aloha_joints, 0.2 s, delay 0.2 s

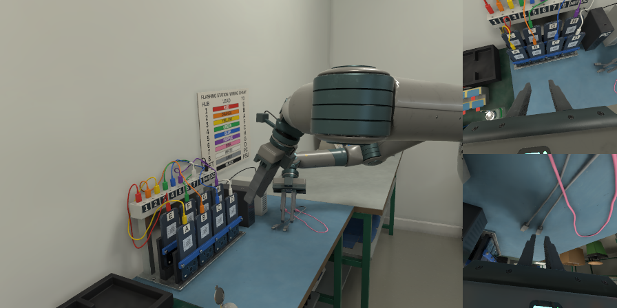R joints 54 26 -58 69 -82 76 -76, 654 -65 42, -17 68 -71, -97 -24 0, 22. L joints 106 60 -107 126 -113 69 -114, 611 294 261, 49 -5 -87, -9 -100 0, 46. Torso joints 704. Base. Camera 222 1080 566, 49 -85 -21, -87 -49 -5
[1.845, 1.044, -1.860, 2.199, -1.968, 1.205, -1.984, 0.36, 0.936, 0.459, -1.015, 1.206, -1.428, 1.333, -1.326, 0.17, 0.704, 0.000, 0.000, 0.000]

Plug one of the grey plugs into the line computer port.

[1.845, 1.044, -1.861, 2.198, -1.968, 1.204, -1.985, 0.36, 0.873, 0.492, -1.005, 1.272, -1.479, 1.197, -1.193, 0.17, 0.704, 0.000, 0.000, 0.000]
